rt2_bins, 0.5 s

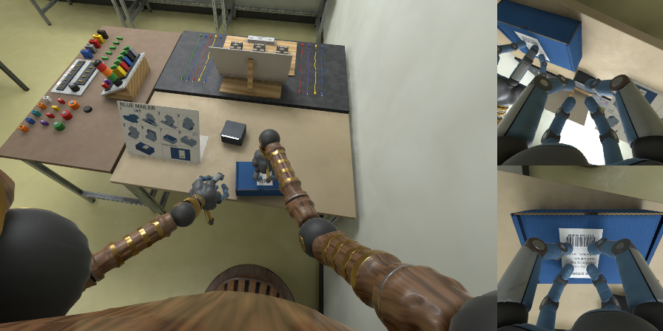R 644 19 98, 0 0 -100, 58 82 0, 43, tips 0 -31 179, 32 0 179, 0 32 179, -31 0 179. L 517 217 182, 75 -17 -64, -55 38 -74, 32, tips 0 26 179, 26 0 179, 0 -26 179, -26 0 179. Base. Camera 101 14 1111, 49 8 -87, 16 -99 0

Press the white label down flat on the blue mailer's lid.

0 109 124 126 128 128 128 198 128 128 128 128 128 128 128 128 128 128 128 128 128 128 128 128 128 128 214 128 128 128 128 128 128 128 128 128 128 128 128 128 128 128
